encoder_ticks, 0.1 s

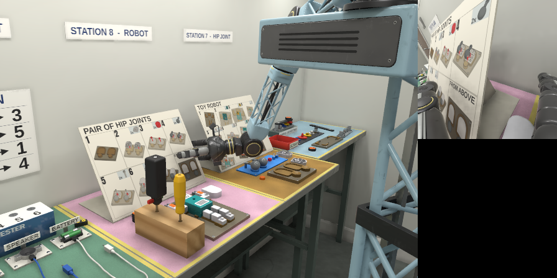R joints 22 97 17 72 -97 -66 118, 798 152 99, 37 92 -14, 88 -39 -26, 152, tips 0 -112 163, 30 110 169, 0 126 155, -30 130 152. Torso joints 820. Camera -384 599 510, 87 -42 -27, -43 -90 1
2293,3148,2243,2864,946,1297,3390,152,0,-112,163,30,110,169,0,126,155,-30,130,152,820

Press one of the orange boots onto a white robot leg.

2295,3148,2243,2866,949,1298,3394,152,0,-113,163,30,109,169,0,126,156,-30,132,150,820
